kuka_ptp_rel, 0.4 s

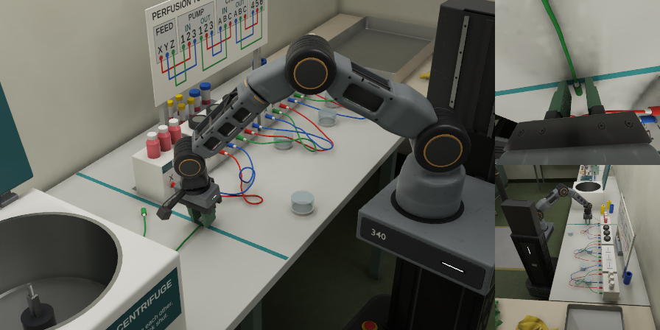R joints 54 53 84 -13 49 128, 335 -433 23, -18 -3 -98, 11 -99 1, 26. Torso joints 464. Base. Camera 1169 426 903, -65 -55 -53, -64 77 -2

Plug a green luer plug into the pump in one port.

PTP_REL {A1 0.08, A2 1.00, A3 -0.33, A4 0.00, A5 -0.44, A6 0.49}
GRIP(0.0)
